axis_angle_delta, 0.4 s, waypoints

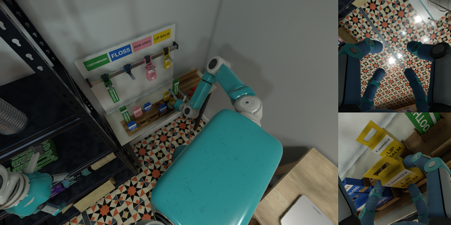R 453 -309 74, 84 -19 -50, -49 12 -86, 124, tips 0 -98 105, 26 0 124, 0 39 123, -27 0 124. L 294 359 516, 1 0 -100, 0 -100 0, 48, tips 0 31 123, 30 0 124, 0 -30 124, -30 0 124. Base. Camera 61 186 976, 33 -39 -86, -75 -67 1

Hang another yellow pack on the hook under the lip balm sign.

right position: -0.1 -0.1 0.0; rotation: -0.78 -0.25 0.57 0.9; gripper: 12.4; thumb: 0.0 -0.1 0.0; index: -1.1 0.0 -0.2; middle: 0.0 0.1 0.0; ring: 1.2 0.0 -0.4
left position: 0.0 0.0 0.0; rotation: -0.25 0.93 -0.25 0.4; gripper: 4.9; thumb: 0.0 0.0 0.0; index: 0.1 0.0 0.0; middle: 0.0 -0.1 0.0; ring: -0.1 0.0 0.0
base: 0.0 0.0 0.0
